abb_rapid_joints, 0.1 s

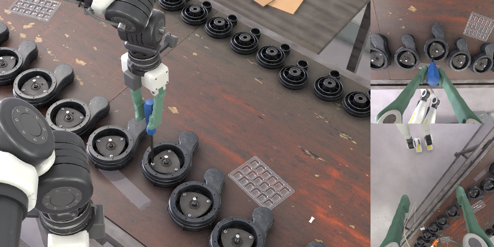R joints 156 -9 -92 87 -83 39 -172, 425 86 406, 0 0 -100, 0 100 0, 124. L joints -25 125 33 88 -63 26 -23, 559 548 200, 3 -8 -100, 62 -78 8, 23. Torso joints 465. Camera 503 -343 1241, 10 64 -77, 99 -12 3
T_ROB_R: MoveAbsJ [156.3,-9.1,-92.2,86.9,-82.7,39.3,-172.0], vmax, fine, tool0;
T_ROB_R: g_MoveTo 124.0;
T_ROB_L: MoveAbsJ [-24.8,125.3,33.0,87.7,-62.9,25.5,-23.4], vmax, fine, tool0;
T_ROB_L: g_MoveTo 23.0;
Set_torso [465.1];

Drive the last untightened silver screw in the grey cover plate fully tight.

T_ROB_L: MoveAbsJ [-26.5,124.6,36.3,86.9,-65.3,24.8,-0.3], vmax, fine, tool0;
T_ROB_L: g_MoveTo 0.0;
